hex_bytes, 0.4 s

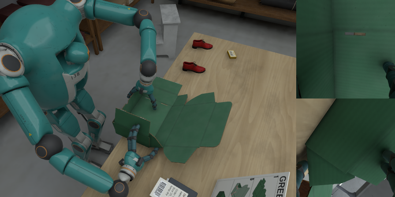R -21 803 476, 41 4 91, -60 -74 30, 126, tips 0 -73 145, 12 70 146, -12 70 147. L -42 845 725, -15 99 7, 87 16 -47, 126, tips 0 74 146, 12 -72 147, -12 -74 147. Base. Camera 1674, -1 75 66, 100 1 0

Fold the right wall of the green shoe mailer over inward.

8538EF83784088568F06380080080080080080080080080080080080080080080014A8008107FC8007ED7FC800800800800800800
